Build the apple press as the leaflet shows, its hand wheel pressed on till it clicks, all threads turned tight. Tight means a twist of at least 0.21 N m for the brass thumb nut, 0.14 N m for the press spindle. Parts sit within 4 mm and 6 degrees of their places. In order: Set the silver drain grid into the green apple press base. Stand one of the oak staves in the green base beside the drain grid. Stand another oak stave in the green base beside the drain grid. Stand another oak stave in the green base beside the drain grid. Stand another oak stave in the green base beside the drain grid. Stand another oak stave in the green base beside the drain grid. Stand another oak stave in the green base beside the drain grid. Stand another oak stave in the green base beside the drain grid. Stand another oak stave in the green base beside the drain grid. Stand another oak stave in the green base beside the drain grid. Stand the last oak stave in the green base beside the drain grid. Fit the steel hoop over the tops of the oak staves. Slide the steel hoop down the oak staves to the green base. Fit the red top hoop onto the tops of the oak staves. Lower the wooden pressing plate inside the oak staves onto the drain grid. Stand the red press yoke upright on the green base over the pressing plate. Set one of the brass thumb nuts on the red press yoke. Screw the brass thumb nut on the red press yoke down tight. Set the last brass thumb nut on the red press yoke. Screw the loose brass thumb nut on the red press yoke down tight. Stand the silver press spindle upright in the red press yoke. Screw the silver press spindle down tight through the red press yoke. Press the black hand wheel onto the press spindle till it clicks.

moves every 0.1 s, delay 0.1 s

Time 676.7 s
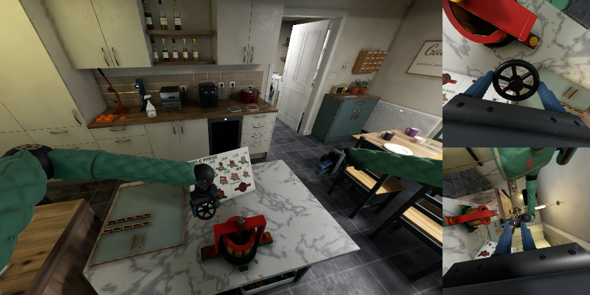C534 R603612370414500450500400500020e686563284 L485653348500600501410500457091e362572332

L545469479500509500500
L545469479499509500500
L545471479500508500500
L545475479500508499500
L538488482500507499500e543496517
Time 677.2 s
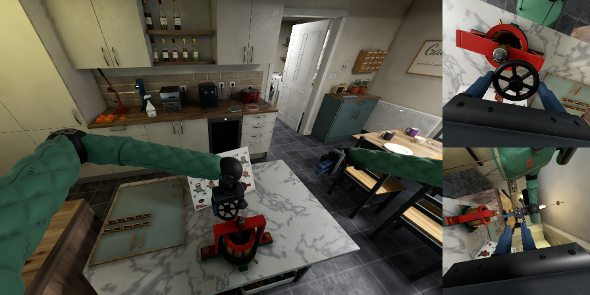C534 R602612370414500450500400500020e685563284 L508639339499600500404499471091e383566345

Re496501510 L521508489500504500500
L508517495500502500500
L500510498
hold
L499499498
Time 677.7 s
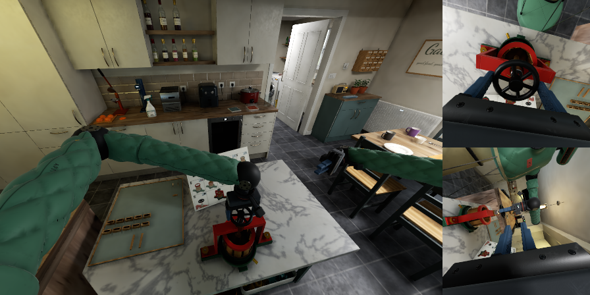C534 R602612370414500450500400500020e684563285 L518640334500600500402500478091e394567349

hold
hold
hold
L500498499
hold
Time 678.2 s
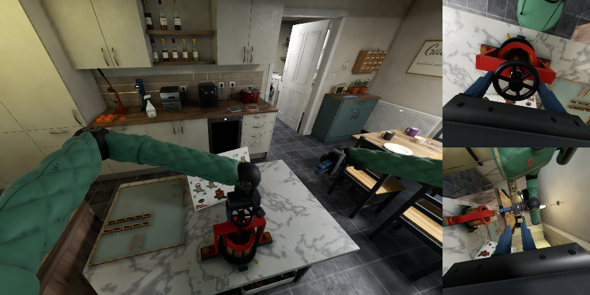C534 R602612370414500450500400500020e685563284 L519640334500600500402500478091e395567349

hold
hold
hold
L498506498
L498513497
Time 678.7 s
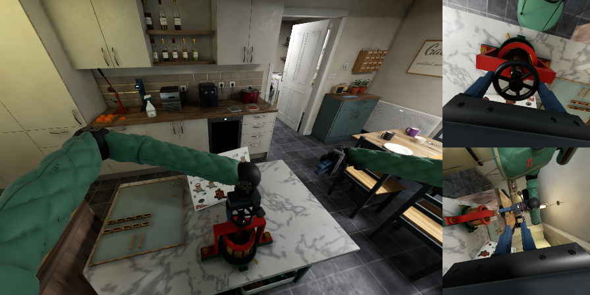C534 R602612370414500450500400500020e685563284 L519640334500600500402500478091e395567349

L498514498
L498511499
L499510499
L499511498
L499512499
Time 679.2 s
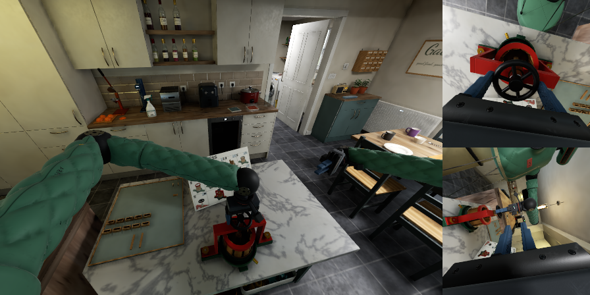C534 R602612370414500450500400500020e685563285 L519646334500600500402500478091e395571349

L499515499
L499516499
hold
hold
hold
